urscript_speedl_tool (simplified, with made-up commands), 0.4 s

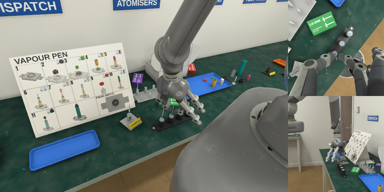R 144 468 526, 19 97 15, 88 -9 -47, 9, tips 0 -17 175, 30 112 167, 0 15 178, -30 114 165. Camera 1354, 3 61 79, 100 -6 0

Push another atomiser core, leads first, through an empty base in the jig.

speedl(in_tool([0.050, -0.001, -0.125, 0.00, 0.00, -0.01]), a=5)
rq_move(239)
set_thumb([0.000, -0.001, 0.003])
set_index([0.000, 0.018, -0.014])
set_middle([0.000, 0.000, 0.000])
set_ring([0.000, 0.015, -0.013])
